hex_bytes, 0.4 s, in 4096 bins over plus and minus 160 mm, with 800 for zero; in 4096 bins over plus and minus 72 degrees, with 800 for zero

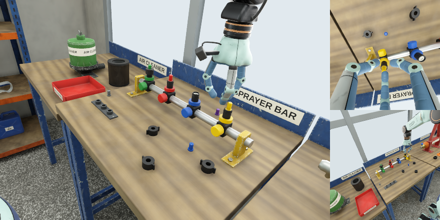R 167 226 486, 0 100 0, 8 -1 100, 28, tips 0 -22 146, 19 11 146, -19 11 146. Base. Camera 395, 4 50 87, 100 -8 0

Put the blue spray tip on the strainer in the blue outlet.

A64704B308047FF55DCDA800800800800800800800800800800800800
